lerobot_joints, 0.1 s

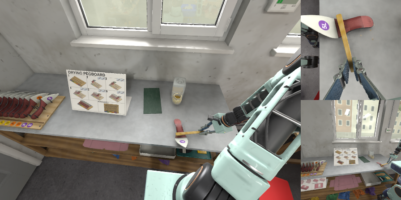R joints 40 46 4 118 40 29 3, 393 -148 41, 12 35 -93, 97 17 19, 13. Torso joints 408. Base. Head 6 49. Camera -2 143 761, 66 7 -75, 10 -99 0
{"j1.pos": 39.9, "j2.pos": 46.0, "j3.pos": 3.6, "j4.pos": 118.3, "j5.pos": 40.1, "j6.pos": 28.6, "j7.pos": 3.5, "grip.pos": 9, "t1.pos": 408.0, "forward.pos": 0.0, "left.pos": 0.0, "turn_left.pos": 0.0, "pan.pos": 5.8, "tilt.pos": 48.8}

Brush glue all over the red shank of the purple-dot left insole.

{"j1.pos": 40.5, "j2.pos": 46.9, "j3.pos": 1.9, "j4.pos": 115.3, "j5.pos": 38.6, "j6.pos": 31.1, "j7.pos": 3.7, "grip.pos": 7, "t1.pos": 408.0, "forward.pos": 0.0, "left.pos": 0.1, "turn_left.pos": 0.0, "pan.pos": 5.6, "tilt.pos": 48.7}
